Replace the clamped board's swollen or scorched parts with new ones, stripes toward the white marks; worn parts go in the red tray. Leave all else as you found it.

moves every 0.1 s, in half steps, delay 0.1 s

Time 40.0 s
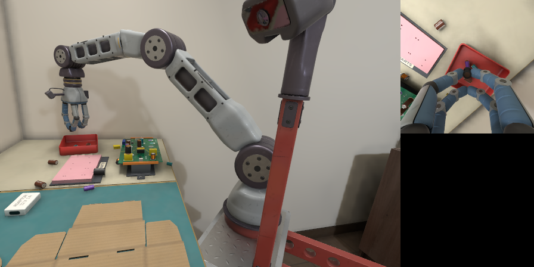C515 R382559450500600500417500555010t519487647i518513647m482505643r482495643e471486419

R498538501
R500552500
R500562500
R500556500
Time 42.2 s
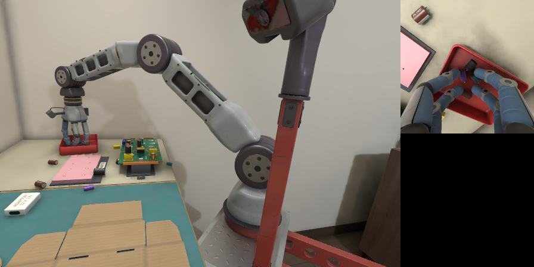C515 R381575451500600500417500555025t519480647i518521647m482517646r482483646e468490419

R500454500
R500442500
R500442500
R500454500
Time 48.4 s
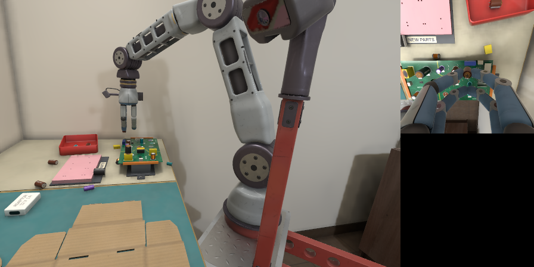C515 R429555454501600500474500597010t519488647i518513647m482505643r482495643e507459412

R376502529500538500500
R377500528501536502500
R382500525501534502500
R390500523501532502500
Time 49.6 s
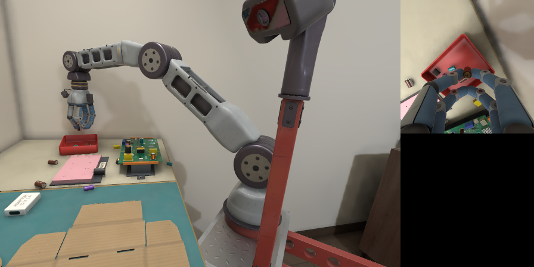C515 R381562465500600500524500597009t519488647i518513647m482505643r482495643e467494426

R500554500
R500536500
R500518500
hold
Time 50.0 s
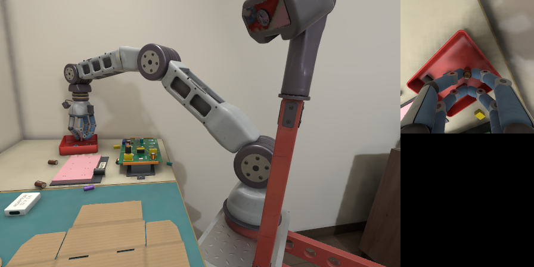C515 R381573465500600500524500597009t519488647i518513647m482505643r482495643e466495427

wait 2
Rt500510496i500486494m500492496r500508496
Rt500501500i500499500m500499500r500501500
Rt500499500i500501500m500501500r500499500
hold
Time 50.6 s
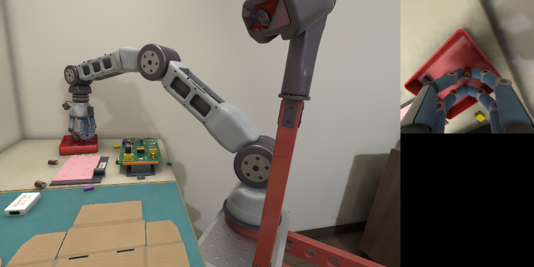C515 R381574465500600500524500597011t519487647i518514647m482506644r482494644e466495427

Rt500499499i500500499m500501499r500499499
Ri500500499
Rt500495499i500504499m500505500r500495500
Rt500493500i500507500m500509502r500491502
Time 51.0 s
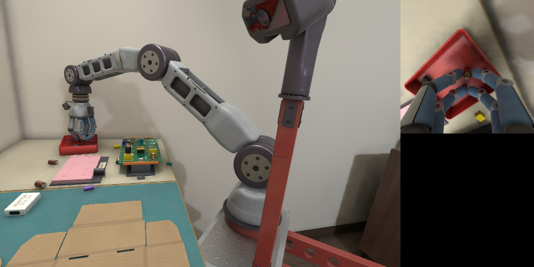C515 R381574465500600500524500597015t519485647i518516646m482508643r482492643e466495427

Rt500495500i500505500m500510502r500490502
Ri500502500m500508502r500492502
R500488500i500499500
R500468500m500503501r500497501
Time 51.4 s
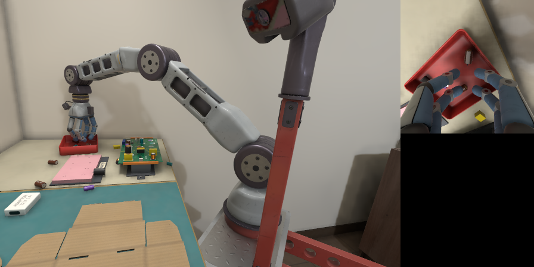C515 R381574465500600500524500597025t519480647i518521646m482518645r482483645e466495427

R500450500
R500440500
R500446500
R500462500
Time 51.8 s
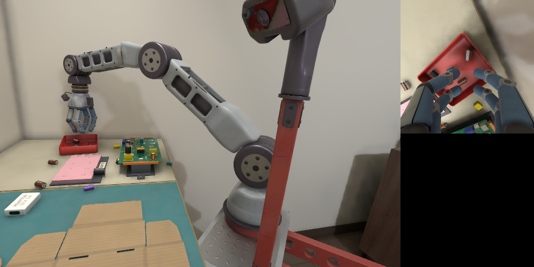C515 R381563465500600501524500597024t519480647i518520646m482519646r482481646e467494426

R507476496499498498500
R517476490499494498500
R537480476501484497500i500501500m500501500r500499500
R563490461504474495500
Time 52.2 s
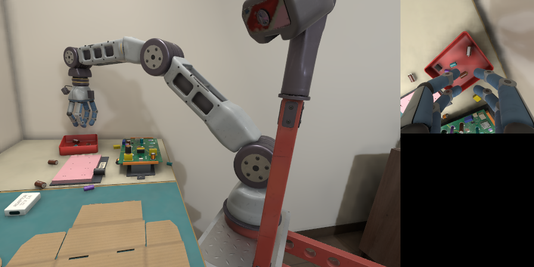C515 R383557463501600500521500598024t519480647i518520646m482519646r482481646e469491426

R585496448505466493500t500499500r500498500
R602498440504460491500
R609500436503458489500i500501500m500501500
R610500435503458489500
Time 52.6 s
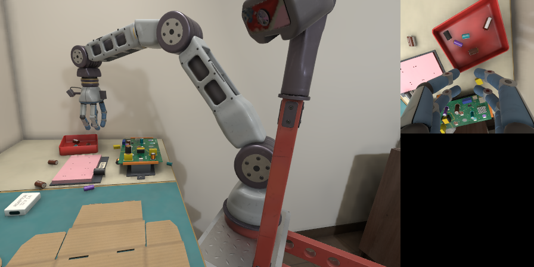C515 R402556452505600504495496600026t519479647i518521646m482520646r482479646e482475417

R610502435502456487500t500499500m500501500r500499500
R609500433502456487500
R604500437499458487500i500501500m500501500
R598500442499462487500
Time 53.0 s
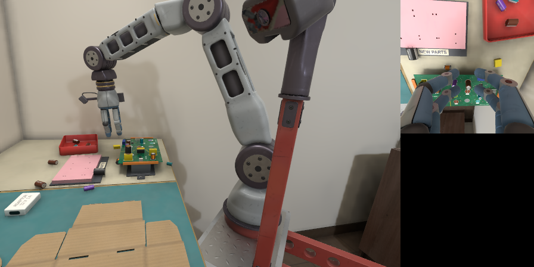C515 R425556438511599509463495593027t519478647i518521646m482521646r482478646e500461407

R583500451500468488500
R565500460499476491500
R545504474499484494500
R524512486498490497500
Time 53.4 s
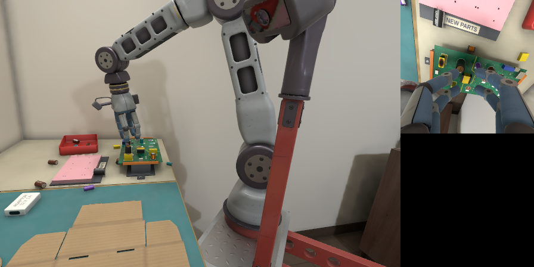C515 R442557429516598512444499583028t519478647i518522646m482522646r482478646e514455400

R510512494
R502508499
hold
hold
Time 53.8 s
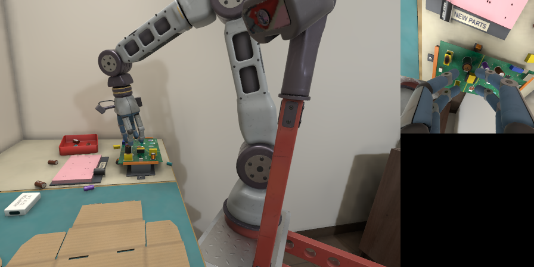C515 R444558427516598512441500581028t519478647i518522646m482522646r482478646e516455399

hold
hold
R499514498
R496526498
R497530499
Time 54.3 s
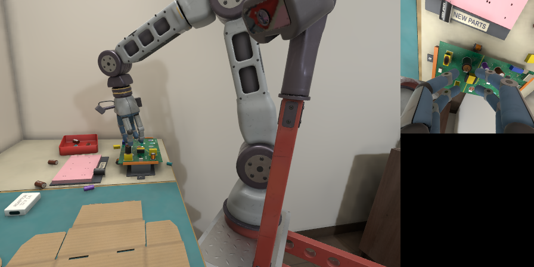C515 R444559427516598512441500581028t519478647i518522646m482522646r482478646e515455399

R500524500
R500514500
R500506500
hold
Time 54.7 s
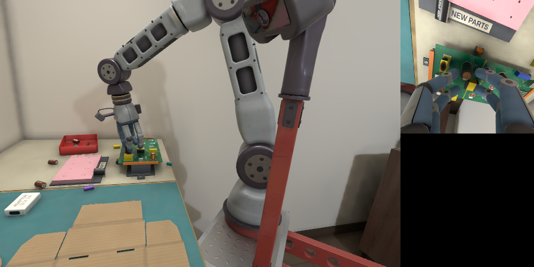C515 R443565427517598512441500581028t519478647i518522646m482522646r482478646e513456400

R500500500t500502500i500499500m500499500r500501500
Rt500505500i500495500m500496500r500504500
hold
Rt500505500i500495500m500496500r500504500
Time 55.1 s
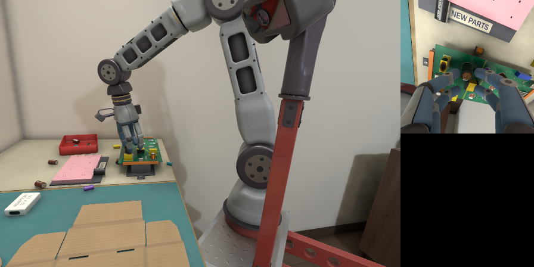C515 R443565427517598512441500581023t519481647i518520647m482520646r482480646e513456400

Rt500505500i500495500m500496500r500504500
Rt500499500i500495500m500496500r500504500
Rt500499500i500500499m500496501r500504501
Rt500505498i500494498m500496499r500504499
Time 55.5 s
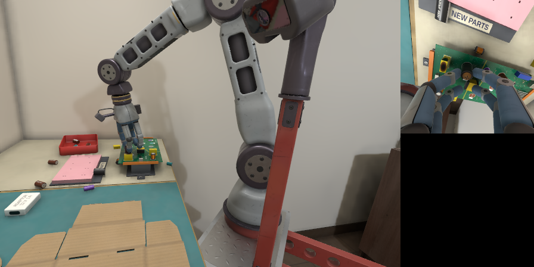C515 R443565427516598512441500581019t519482647i518517647m482516646r482484646e513456400

Rt500514495i500485494m500488495r500512495
Rt500519493i500476490m500480490r500520490
Rt500519492i500475488m500481490r500519490
Rt500519492i500474488m500486493r500514493
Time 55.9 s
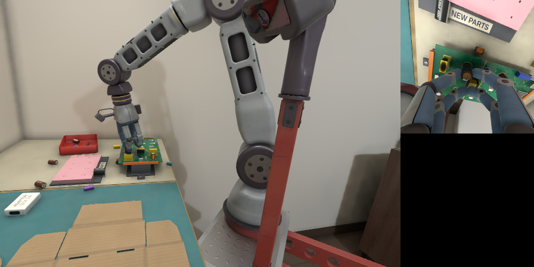C515 R443565427517598512441500581016t519484647i518516646m482506643r482494643e513456400

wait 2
R500494500
R500488500
R498476501
R497470502
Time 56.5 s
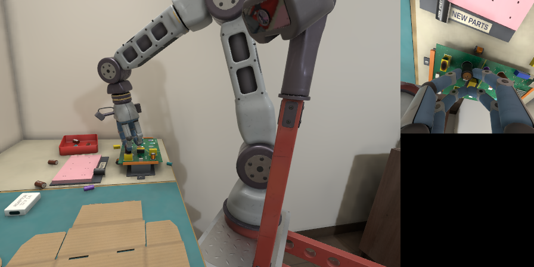C515 R443563427517598512441500581015t519485647i518516646m482505642r482495642e513456400

R487470505
R472476512
R440490524
R414500534
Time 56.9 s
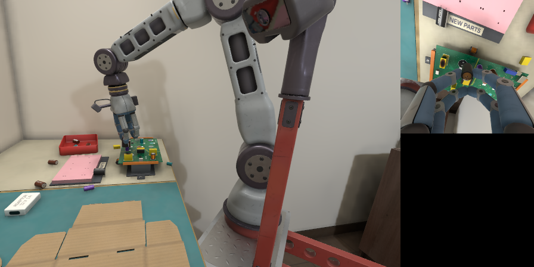C515 R439557429516598512441500581015t519485647i518516646m482505642r482495642e513456400

R395506543
R388504547
R384506547
R384504547
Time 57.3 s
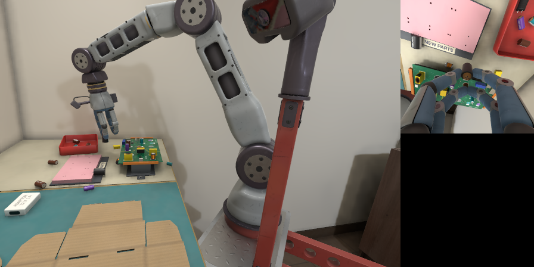C515 R417558438517598512441500581015t519485647i518516646m482505642r482495642e495464406

R384504547
R384506547
R394506544
R401504542
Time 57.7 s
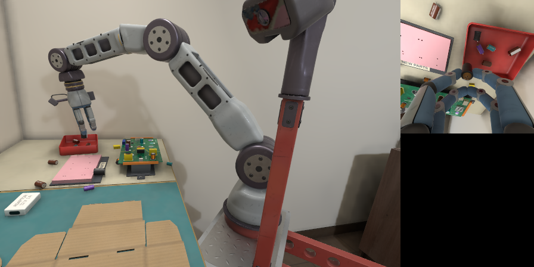C515 R392559448517598512441501581015t519485647i518516646m482505642r482495642e474481413

R415506533
R430514527
R454526520
R477546511
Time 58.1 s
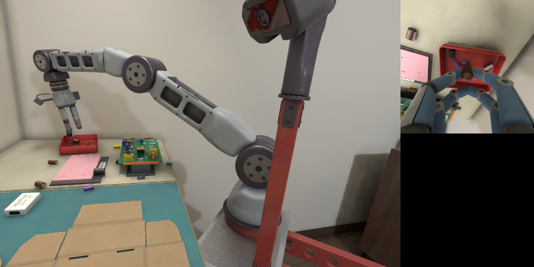C515 R376562455517598512442500581015t519485647i518516646m482505642r482495642e457504419

R490548503
R496540500
R500522500
hold
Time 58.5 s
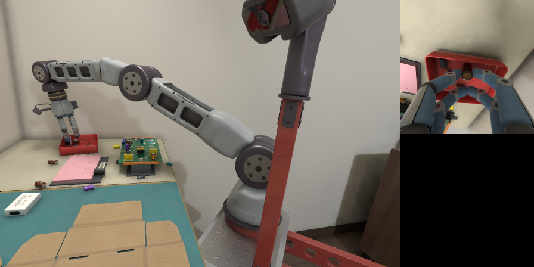C515 R374571456517598512441500581015t519485647i518516646m482505642r482495642e454511420

R500500500
hold
Rt500516493i500476489m500489494r500512494
Rt500508497i500489496m500495498r500505498
Rt500499500i500500501m500500501r500500501
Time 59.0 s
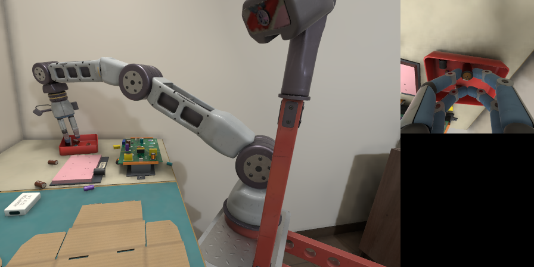C515 R374571456517598512441500581015t519485647i518516646m482506642r482494642e454510420

Ri500501500m500501500r500499500
hold
Rt500500499i500500499m500501499r500499499
Rt500498500i500501500m500502500r500498500
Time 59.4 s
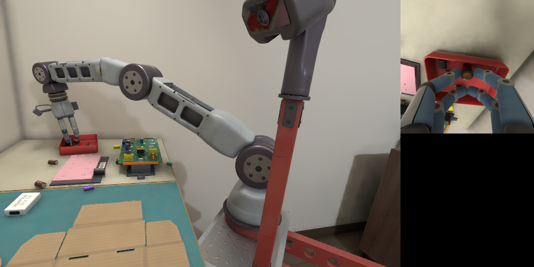C515 R374571456517598512441500581020t519483647i518518647m482507643r482493643e454510420

Rt500494500i500505500m500507501r500493501
Rt500493500i500507500m500511503r500489503
Rt500496500i500505500m500512503r500488503
Ri500501500
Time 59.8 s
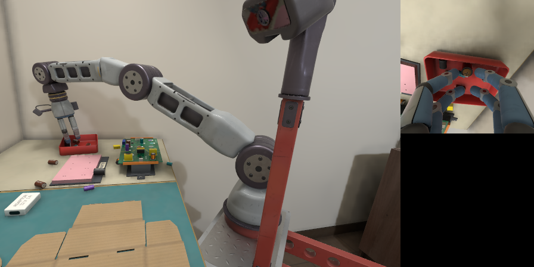C515 R374571456517598512441500581030t519477647i518523647m482515645r482485645e454510420

Rt500501500m500506501r500494501
hold
R500484500
R500462500
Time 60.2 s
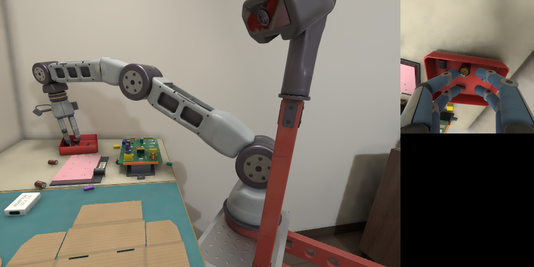C515 R374571456517598512441500581030t519477647i518523647m482522646r482478646e454510420

R510452494
R522458487501502497500t500501500i500499500
R545468474501506495500m500500501
R568488462501510495500
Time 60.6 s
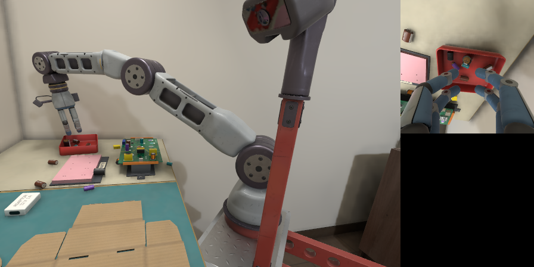C515 R377562454518598512442500582029t519477647i518522647m482522646r482478646e456506419

R587494451503512494500
R601500443502514492500t500505499i500493498m500494498r500506499
R610500438504516491500t500501500i500498500m500498500r500500501
R616498437504516491500t500502499i500497499m500497499r500501500
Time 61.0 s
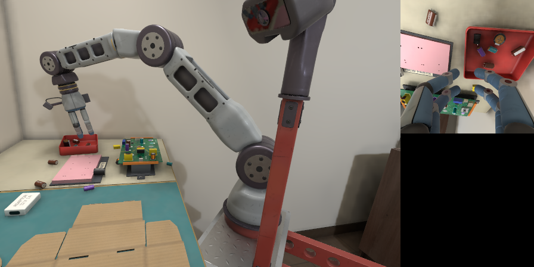C515 R397561443523596512450501587023t519480646i518519646m482520646r482480646e470485412

R615500435503516489500t500506498i500492498m500491498r500507498
R616498437503516489500t500501500i500499500m500499500r500501500
R613500436504516491500t500504499i500494498m500494498r500507498
R611498437504516491500t500498501i500504501m500503501r500498501
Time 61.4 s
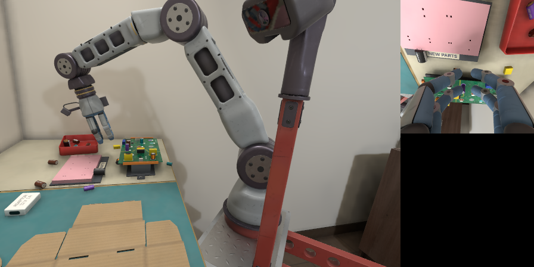C515 R421561429531594512461501592016t519483645i518515645m482516645r482483645e487469405

R603500442504516491500i500502501m500501501
R589500450504512491500t500502500i500497500m500496500r500503500
R570500461502510492500t500499501i500502501m500501501r500499501
R547498473t500500501
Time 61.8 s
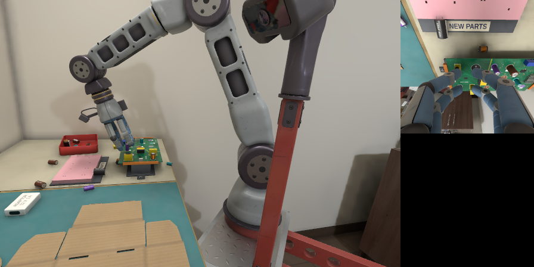C515 R442561418537592512470500595016t519484646i518515646m482515646r482484646e501460398

R526500485501504497500i500503501r500498501
R510500494
Rm500501500
Rm500501500
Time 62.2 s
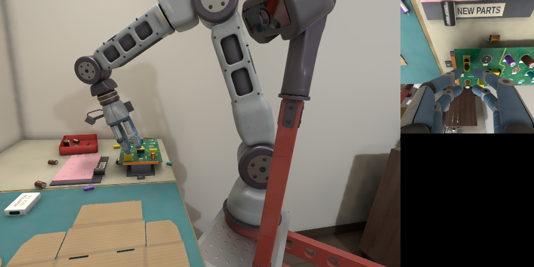C515 R447560415539591512472500596019t519483647i518517646m482517647r482482647e506458397

R500500500
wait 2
R500514500
R500528500
R500530500
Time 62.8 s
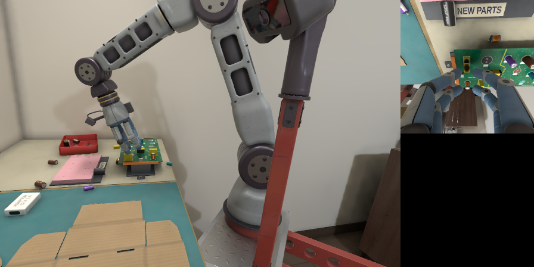C515 R447562415539591511472500596019t519483647i518517647m482518647r482482647e505458397

R502524499
R500514500
R500506500
hold
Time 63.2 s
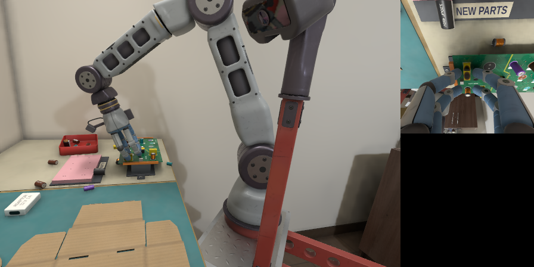C515 R447567415539591511472500596019t519483647i518517647m482518647r482482647e503459397

Rt500502500i500498500m500498500r500502500
Rt500506500i500495500m500495500r500505500
hold
Rt500506500i500495500m500495500r500505500
Rt500501500i500495500m500495500r500505500
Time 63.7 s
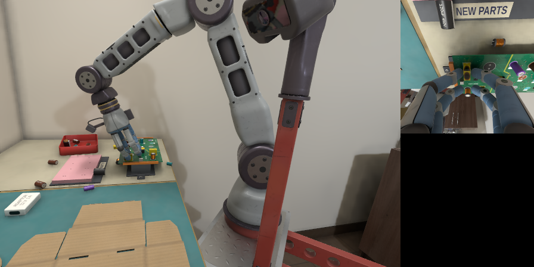C515 R447567415539591511472500596011t519487647i518514647m482514647r482486647e503459397

Ri500499500m500495500r500505500
Rt500500499m500495500r500505500
Ri500500499m500495500r500505500
Rt500503499i500497499m500499499r500501499
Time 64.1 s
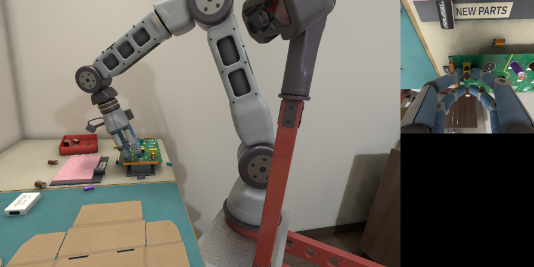C515 R447567415539591511472500596010t519487647i518513647m482509647r482491647e503459397

Rt500509497i500488496m500491496r500509496
Rt500515494i500480491m500483490r500517490
Rt500518491i500474487m500478487r500523487
hold
Rt500518491
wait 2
R500494500
R500486500
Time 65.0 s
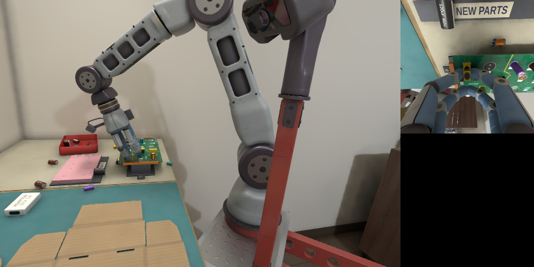C515 R447567415539591511472500596006t519489646i518511646m482505645r482495645e503459397

R500476500
R496468500
R488470507
R475478517
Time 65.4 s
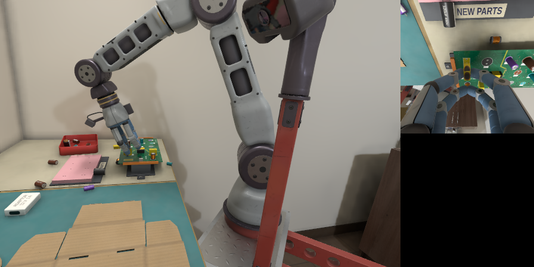C515 R447561415539591511472500596006t519489646i518511646m482505645r482495645e505459397

R448490533
R423500547
R407504559
R400504566
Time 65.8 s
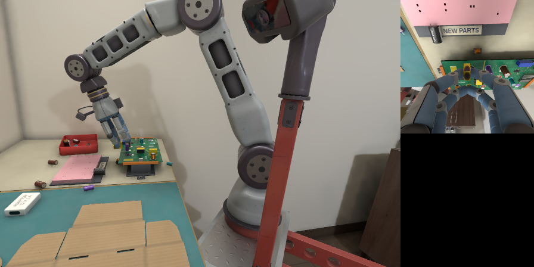C515 R434560423539591511472500596006t519489646i518511646m482505645r482495645e497462400

R396506568
R395506566
R395506566
R397506565
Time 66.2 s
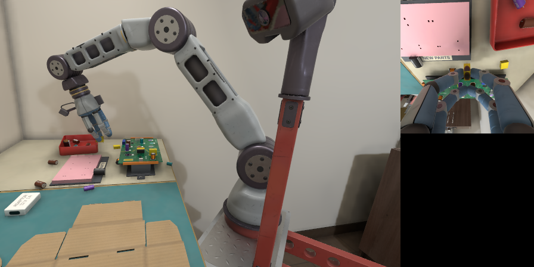C515 R412560437539591511473500596006t519489646i518511646m482505645r482495645e479476408

R404506561
R412504556
R426508548
R439514538
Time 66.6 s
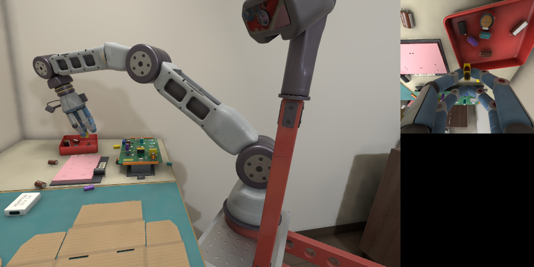C515 R393562450539591511473500596006t519489646i518511646m482505645r482495645e461497416

R459530524
R479548512
R493548504
R498538501
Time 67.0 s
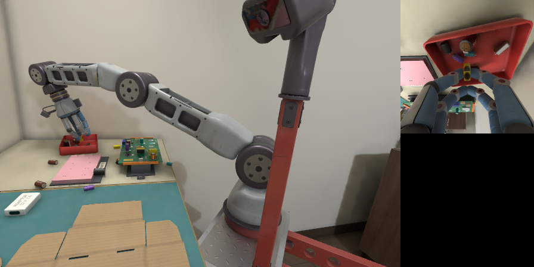C515 R386569454539591511473500596006t519489646i518511646m482505645r482495645e452516420

R500522500
hold
hold
R499500498t500515493i500477489m500481490r500519490
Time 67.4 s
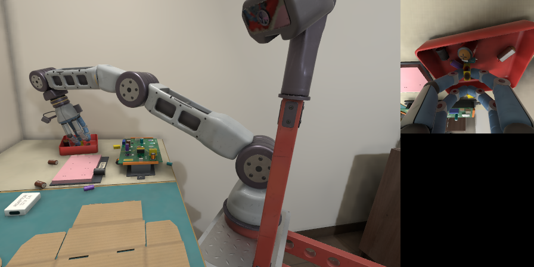C515 R386573454539591512473500596006t519489646i518511646m482505645r482495645e452516420

Rt500507497i500489496m500491496r500509496
Rt500499500i500500501m500500501r500501500
Ri500501500m500501500r500499500
hold
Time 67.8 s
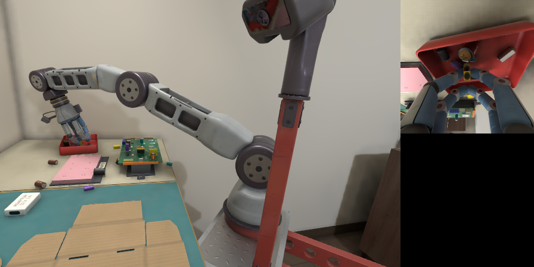C515 R385573454539591512473500596009t519488647i518512647m482507646r482494646e452516420

Rt500500499i500501499m500500499r500499499
Rt500498499i500501499m500501499r500499499
Rt500494500i500505499m500506500r500494500
Rt500493500i500506500m500509501r500491501
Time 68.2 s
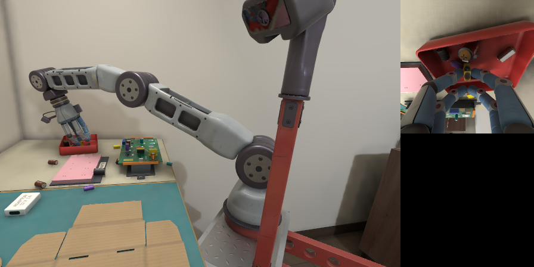C515 R385573454539591512473500596012t519486646i518514647m482508645r482492645e452516420

Rt500496500i500504500m500509501r500491501
Rt500499500m500506501r500494501
R500486500t500501500
R500464500
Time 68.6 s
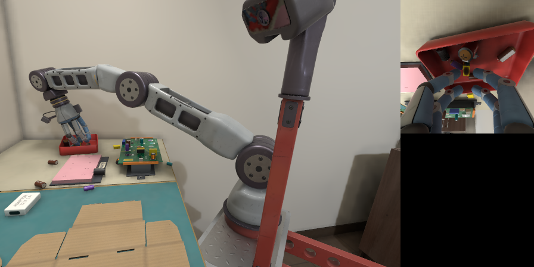C515 R385573454539591511473500596021t519481646i518519646m482517646r482483646e452516420

R501446502m500501500r500499500
R504440500
R519452496499504503500
R534474491500506504500
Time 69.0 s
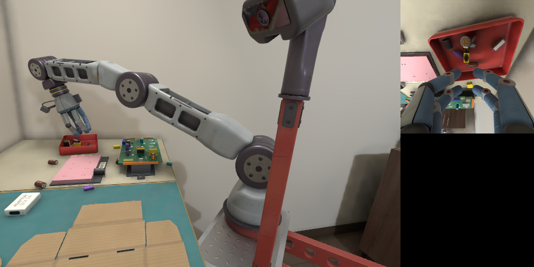C515 R386562454539591511473500596021t519482646i518519646m482517646r482482646e452516420

R548486488501508506500
R562496482501510506500
R578496479501512509500
R591500477502514511500m500501500r500499500
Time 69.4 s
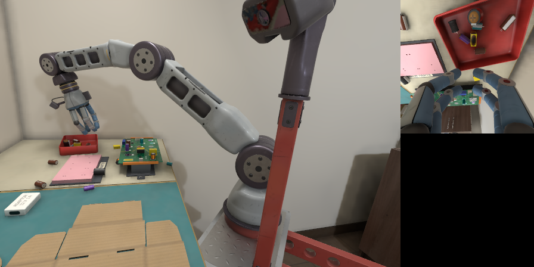C515 R397560451535593510479498598021t519482646i518519646m482518646r482482646e463495417

R607500472503518512500
R619500470501520513500
R625498468501520513500
R624500467501522513500
